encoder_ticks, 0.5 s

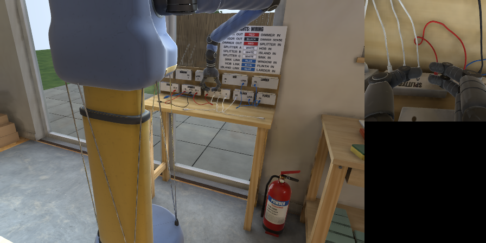R joints 96 37 -125 110 -56 -12 70, 708 -212 939, 12 -1 -99, 2 100 0, 13, tips 0 -18 159, 15 17 160, -15 17 160. Torso joints 882. Camera -963 -661 1377, 86 34 -37, 38 -93 1
3146,2469,622,3294,1405,1914,2846,13,0,-18,159,15,17,160,-15,17,160,882

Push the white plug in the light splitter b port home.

3118,2537,636,3269,1412,1909,2750,13,0,-18,159,15,17,160,-15,17,160,883
